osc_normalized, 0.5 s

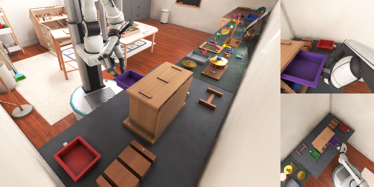R 670 -105 208, 56 13 -82, 22 -98 -1, 1, tips 23 51 175, 23 83 177, 9 64 89, -15 61 79, -31 60 72. Base. Camera 1220 -412 632, -58 48 -66, 59 81 6

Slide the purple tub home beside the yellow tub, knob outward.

[0.320, 0.070, -0.034, 0.032, -0.117, -0.006, 1.00, -0.004, -0.075, 0.027, -0.010, 0.060, 0.026, 0.000, 0.000, 0.000, 0.000, 0.000, 0.000, 0.000, 0.000, 0.000, 0.000, 0.000, 0.000]
